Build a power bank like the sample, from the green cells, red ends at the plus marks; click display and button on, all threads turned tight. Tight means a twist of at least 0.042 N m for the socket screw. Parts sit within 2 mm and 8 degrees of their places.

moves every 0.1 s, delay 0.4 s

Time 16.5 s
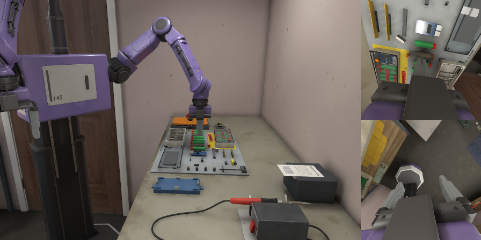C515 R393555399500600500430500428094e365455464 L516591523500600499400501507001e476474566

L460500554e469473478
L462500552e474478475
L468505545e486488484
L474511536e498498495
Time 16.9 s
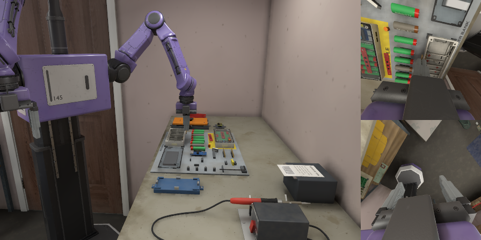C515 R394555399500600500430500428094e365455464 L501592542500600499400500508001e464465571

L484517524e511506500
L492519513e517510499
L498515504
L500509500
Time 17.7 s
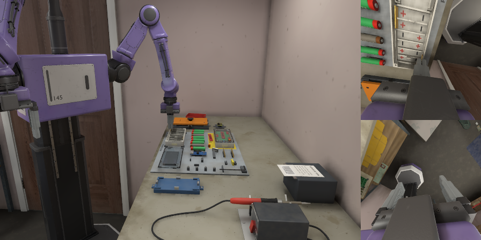C515 R394555399500600500430500428094e365455464 L485599563500600500400500507001e463463565

hold
L500501500
L501502501
L501503501
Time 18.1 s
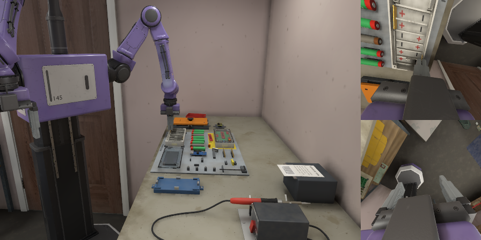C515 R393555399500600500430500428094e365455464 L485599563500600500400500507001e464463565

L500503501
hold
hold
hold
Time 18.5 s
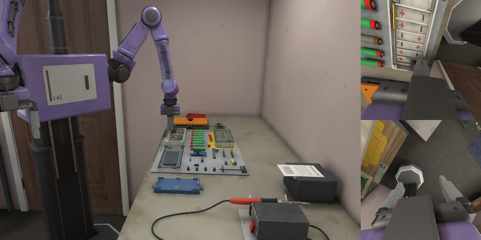C515 R393555399500600500430500428094e365455464 L485600563500600500400500507001e464464565

L500500500500500500512
hold
hold
hold
L500498499
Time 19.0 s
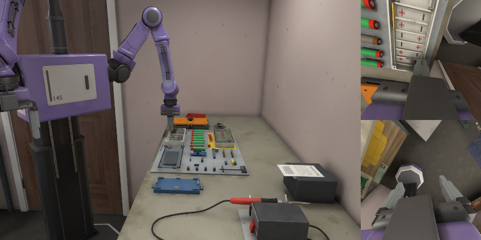C515 R393555399500600500430500428094e365455464 L485600563500600500400500507001e465464565

L501491499
L503483497
L510480489
L518483479
L529489468
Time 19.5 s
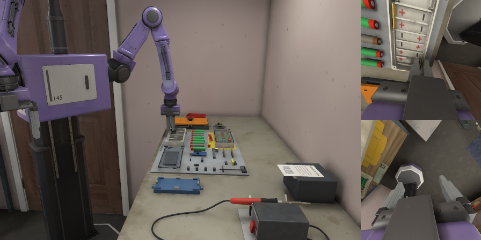C515 R394555399500600500430500428094e365455464 L485600563500600500400500507012e464463565

L536496460
L541499455
L542500453
L542500452
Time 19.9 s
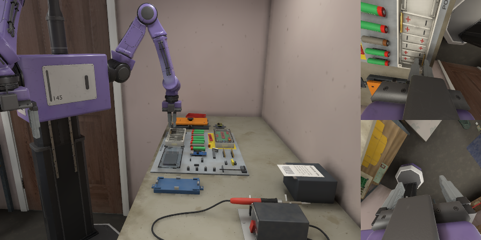C515 R393555399500600500430500428094e365455464 L489594559500600500400500507012e460461562

L541500452
L541500453
L542500453
L543500453
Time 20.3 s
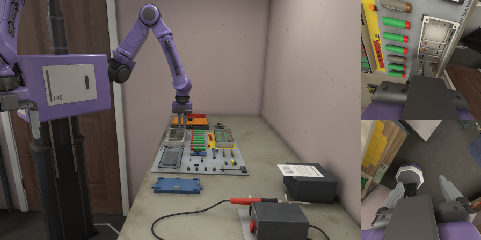C515 R394555399500600500430500428094e365455464 L504593543500600501400500507012e467465554

L542500453
L542500453e517526473
L542500453e516528472
L540501455
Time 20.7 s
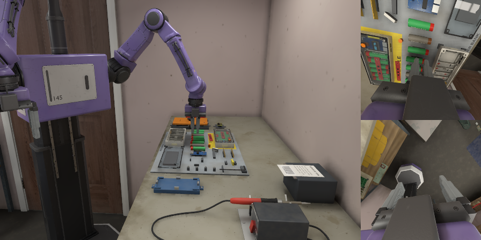C515 R394555399500600500430500428094e365455464 L519593526500600501400499507012e474472545

L537503459
L528511469
L520518480
L510521490
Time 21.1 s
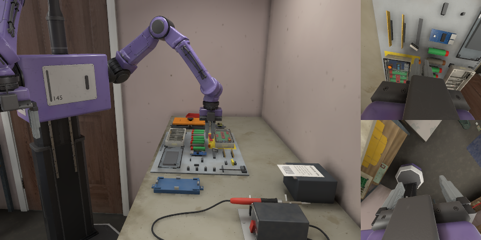C515 R393555399500600500430500428094e365455464 L534593509499600500400499507012e481482535

L505517496
L501510499
hold
hold
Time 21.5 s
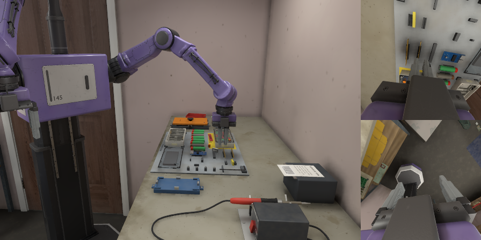C515 R394555399500600500430500428094e365455464 L543597499499600500400499507012e485492530

hold
L500500501
hold
L500503501
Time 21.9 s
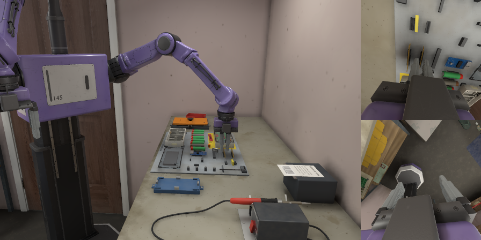C515 R394555399500600500430500428094e365455464 L544601498500600500400500507012e486494529

L500505501
L500506500
L500504500
L500502500
L500501500
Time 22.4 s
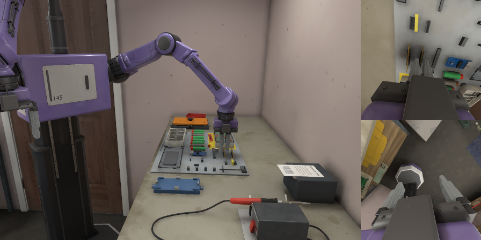C515 R393555399500600500430500428094e365455464 L544602498500600500400500507012e486495529

L500500500500500500497
hold
hold
L500500500500500500497
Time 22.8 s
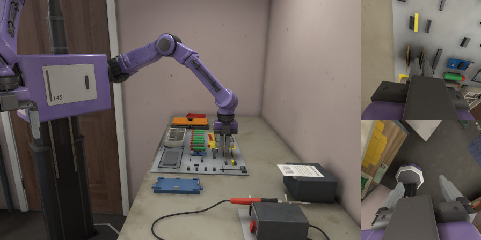C515 R394555399500600500430500428094e365455464 L544603498500600500400500507012e486495529

hold
L500500500500500500497
hold
hold
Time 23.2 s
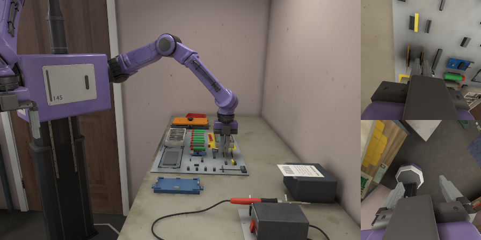C515 R394555399500600500430500428094e365455464 L544603498500600500400500507002e486495529

L499491501
L497481502
L491472507
L482469514
L470476524
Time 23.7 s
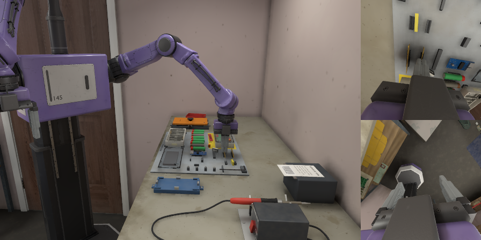C515 R394555399500600500430500428094e365455464 L544603498500600500400500507000e486495529

L460486533
L453495538
L451499539
L451500539
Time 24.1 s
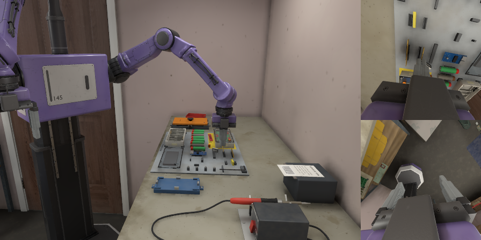C515 R394555399500600500430500428094e365455464 L540594501500600500400500507000e482484533

L450500540
L450500540
L450500540
L451500540
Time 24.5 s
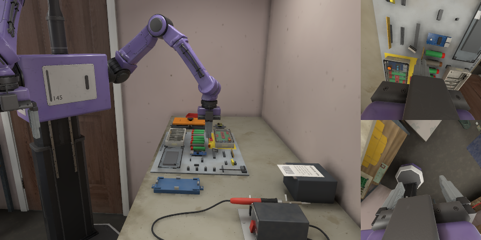C515 R394555399500600500430500428094e365455464 L524592514500600500400501507000e474472541

L451500540
L452500539
L454501537
L462507530
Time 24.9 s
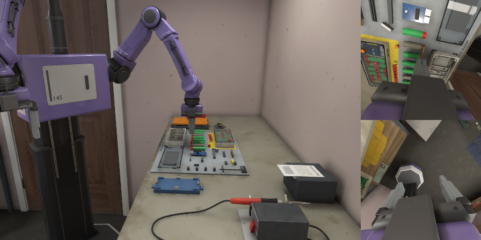C515 R393555399500600500430500428094e365455464 L506592529500600500400501507000e466464549

L472514523
L484518513
L492518506
L498514502
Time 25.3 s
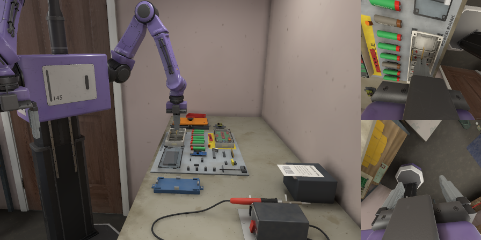C515 R393555399500600500430500428094e365455464 L489592542500600500400500507000e459459555

L500508500
L500503500
hold
hold
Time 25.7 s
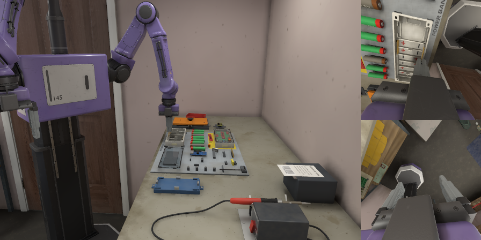C515 R394555399500600500430500428094e365455464 L484598547500600500400500507000e464462553

hold
L500502500
L500503500
L500503500
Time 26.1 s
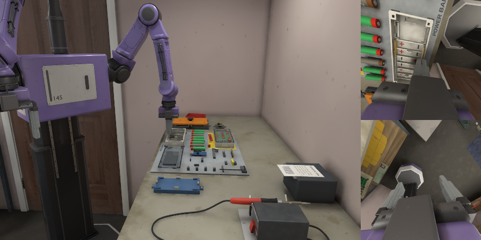C515 R393555399500600500430500428094e365455464 L484599547500600500400500507000e465463553

L500502500
hold
hold
hold
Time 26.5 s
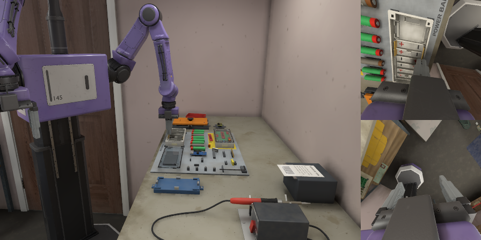C515 R394555399500600500430500428094e365455464 L484600547500600500400500507000e465463552

L500500500500500500513
hold
hold
hold
L500496500
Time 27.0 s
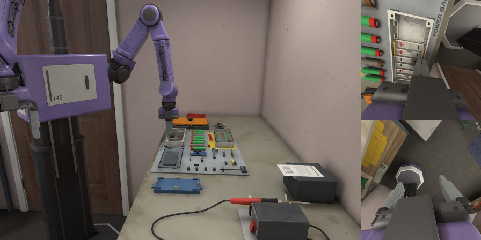C515 R394555399500600500430500428094e365455464 L484600547500600500400500507001e466464552

L501488500
L506481496
L515480489
L527485480
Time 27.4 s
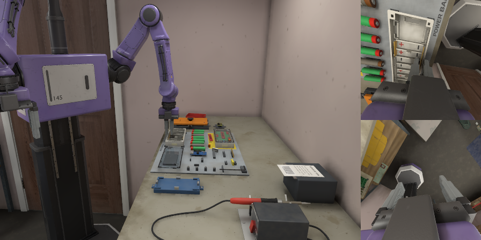C515 R394555399500600500430500428094e365455464 L484600547500600500400500508013e466463552

L539492472e508505489
L546498467
L550500464
L550500464
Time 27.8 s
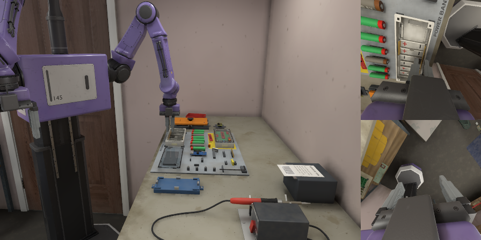C515 R393555399500600500430500428094e365455464 L487594545500600500400500507013e461460554

L549500464
L549500464
L550500464
L550500464
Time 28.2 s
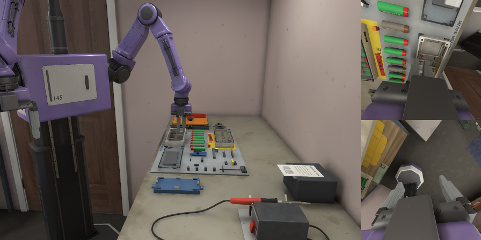C515 R394555399500600500430500428094e365455464 L503593533500600501400499508013e468465548

L550500464
L550500464
L550500464
L548501465
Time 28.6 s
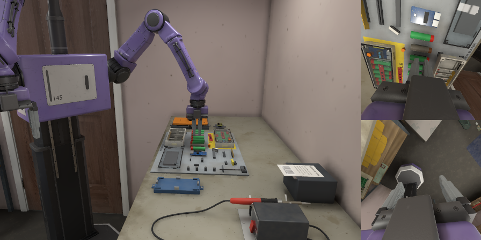C515 R393555399500600500430500428094e365455464 L521593520499600500400499508013e476473542

L546502467
L538507473
L527515481
L516520489
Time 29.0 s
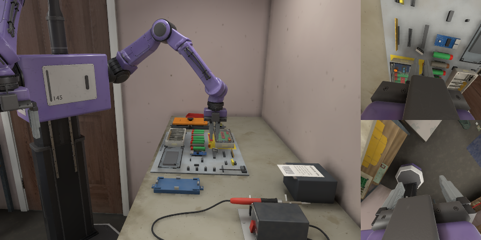C515 R393555399500600500430500428094e365455464 L539593508499600500400499508013e483486535

L507520495
L503514499
hold
hold
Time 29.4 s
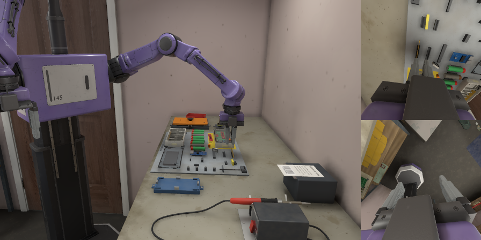C515 R394555399500600500430500428094e365455464 L551597498499600500400499508013e488499530

hold
L500503500
L500505500
L500506500
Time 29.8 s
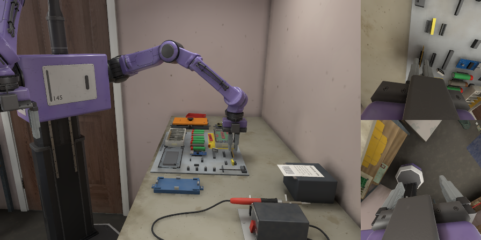C515 R394555399500600500430500428094e365455464 L553601498500600500400500507013e489502529

L500505500
hold
hold
hold
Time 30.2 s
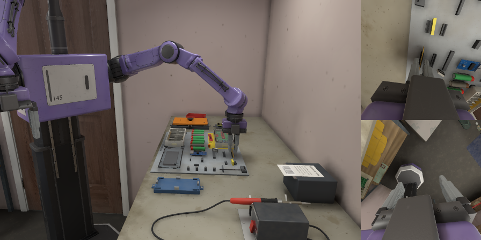C515 R394555399500600500430500428094e365455464 L553602498500600500400500508013e489503529

L500500500500500500497
hold
L500500500500500500497
hold
L500499500500500500497
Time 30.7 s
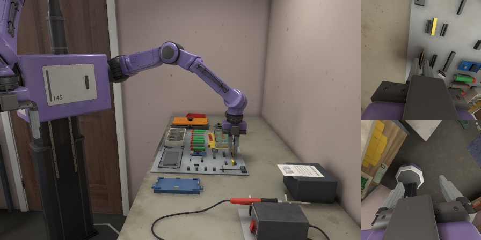C515 R394555399500600500430500428094e365455464 L553603498500600500400500508013e489503529

hold
hold
L500500500
hold
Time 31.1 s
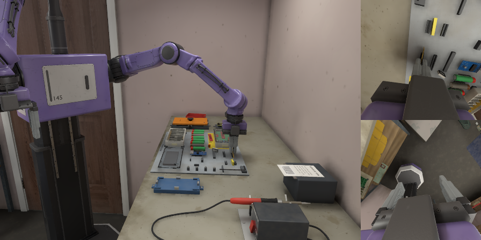C515 R394555399500600500430500428094e365455464 L553603498500600500400500508001e489503529

hold
L499491501
L498481502
L492471509
L484469517
L474476529
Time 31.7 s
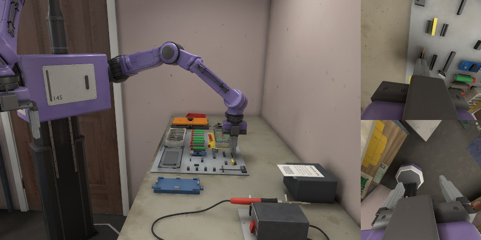C515 R394555399500600500430500428094e365455464 L553603498500600500400500508001e489503529

L466486539e483456523
L461495546
L459498549
L458500549
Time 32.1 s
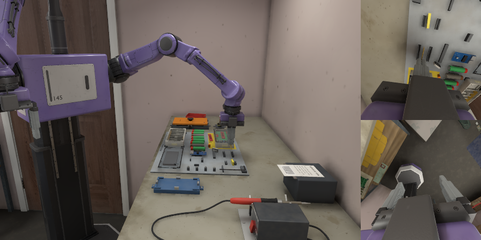C515 R394555399500600500430500428094e365455464 L548593503500600500400500508001e486491534

L458500549
L458500548
L458500548
L458500548
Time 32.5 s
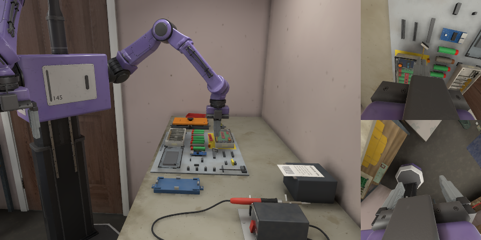C515 R394555399500600500430500428094e365455464 L534591519500600500400500508001e479477544

L458500548
L459500548
L461502546
L468508538
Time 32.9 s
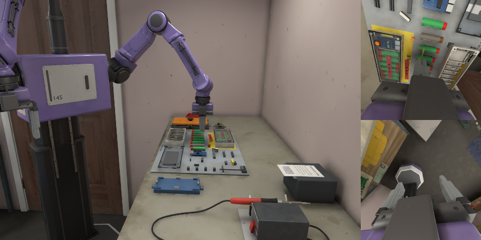C515 R394555399500600500430500428094e365455464 L519591536500600500400500507001e472469554

L476514528
L486518516
L493518508
L498513503
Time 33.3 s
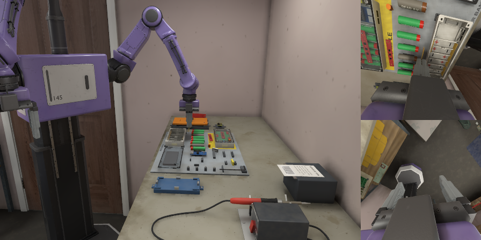C515 R393555399500600500430500428094e365455464 L505592552500600499400500508001e466464563

L500508501
L500503500
hold
hold
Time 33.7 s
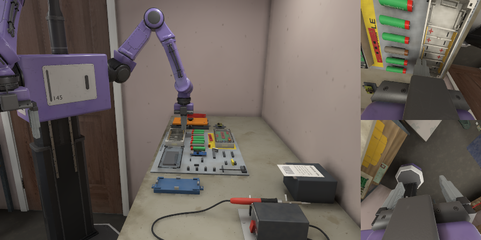C515 R394555399500600500430500428094e365455464 L502598557500600500400500508001e469467564

hold
L500502500
L500503500
L500503500
L500502500
L500502500
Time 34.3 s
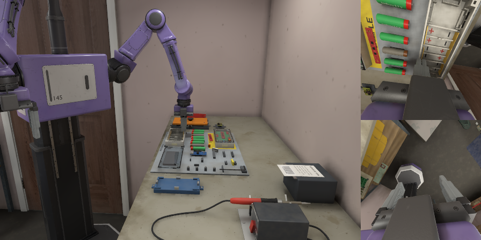C515 R394555399500600500430500428094e365455464 L502599557500600500400500508001e469467563

hold
hold
hold
L500500500500500500512
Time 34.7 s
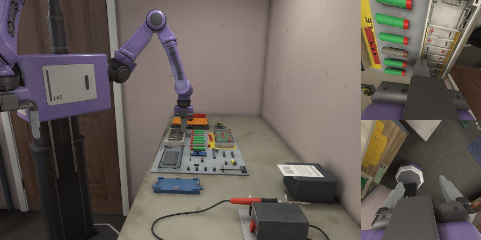C515 R394555399500600500430500428094e365455464 L502600557500600500400500507001e470468563

hold
hold
hold
L500498500500500500503
L501492501
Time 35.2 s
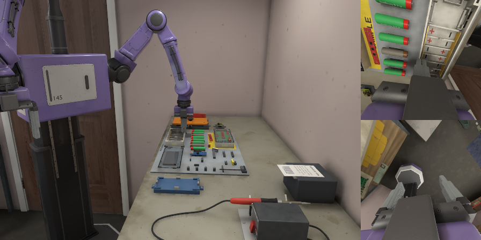C515 R393555399500600500430500428094e365455464 L502601557500600500400500508013e470468563

L505487503500500500521
L515487510
L526492518500500500526
L536497526
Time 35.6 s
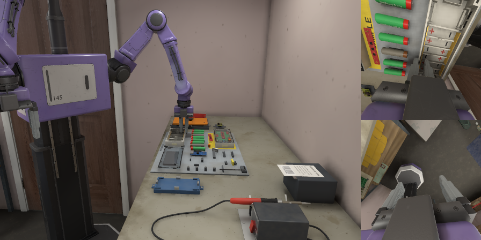C515 R394555399500600500430500428094e365455464 L502600557500600500400500508015e470468563

L541500529500500500512e512515517
L537504526e513516512
L528508520
L515511511
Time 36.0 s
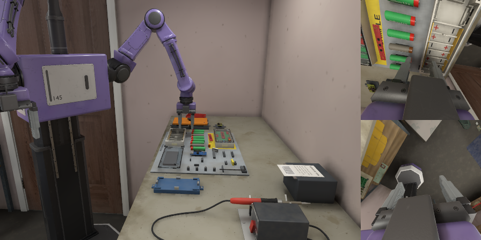C515 R393555399500600500430500428094e365455464 L508596561500600500400500508062e469468569

L507512505
L502509501
hold
hold
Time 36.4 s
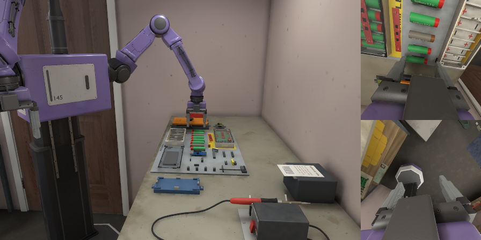C515 R394555399500600500430500428094e365455464 L520598569499600500400500508075e474474573

hold
hold
hold
L500503500
